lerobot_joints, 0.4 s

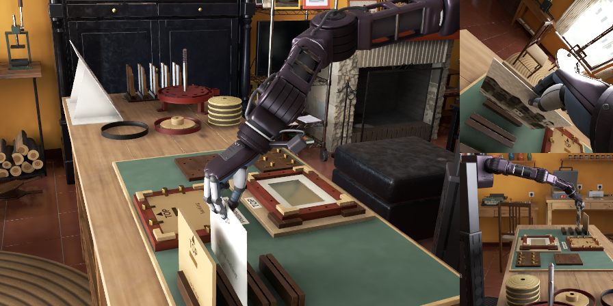R joints 67 63 -84 60 53 -51 65, 543 -535 191, 0 0 -100, 64 -77 1, 0, tips 13 35 104, 20 45 105, 7 44 105, -8 34 48, -18 35 43. Torso joints 853. Base. Camera 1234 -292 568, -89 -31 -35, -33 94 2
{"j1.pos": 66.6, "j2.pos": 62.8, "j3.pos": -83.6, "j4.pos": 60.2, "j5.pos": 52.5, "j6.pos": -50.7, "j7.pos": 65.1, "grip.pos": 0, "thumb_x.pos": 13.4, "thumb_y.pos": 35.2, "thumb_z.pos": 104.2, "index_x.pos": 20.3, "index_y.pos": 44.8, "index_z.pos": 105.1, "middle_x.pos": 6.6, "middle_y.pos": 44.3, "middle_z.pos": 105.1, "ring_x.pos": -8.0, "ring_y.pos": 34.3, "ring_z.pos": 48.0, "little_x.pos": -18.3, "little_y.pos": 35.0, "little_z.pos": 43.2, "t1.pos": 852.8, "forward.pos": 0.0, "left.pos": 0.0, "turn_left.pos": 0.0}

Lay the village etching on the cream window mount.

{"j1.pos": 66.8, "j2.pos": 62.9, "j3.pos": -83.4, "j4.pos": 60.2, "j5.pos": 52.7, "j6.pos": -50.9, "j7.pos": 64.7, "grip.pos": 0, "thumb_x.pos": 14.8, "thumb_y.pos": 50.6, "thumb_z.pos": 97.9, "index_x.pos": 18.7, "index_y.pos": 38.8, "index_z.pos": 102.8, "middle_x.pos": 4.5, "middle_y.pos": 37.4, "middle_z.pos": 101.4, "ring_x.pos": -8.0, "ring_y.pos": 35.3, "ring_z.pos": 47.0, "little_x.pos": -17.8, "little_y.pos": 34.2, "little_z.pos": 43.7, "t1.pos": 852.7, "forward.pos": -0.1, "left.pos": -0.1, "turn_left.pos": 0.0}
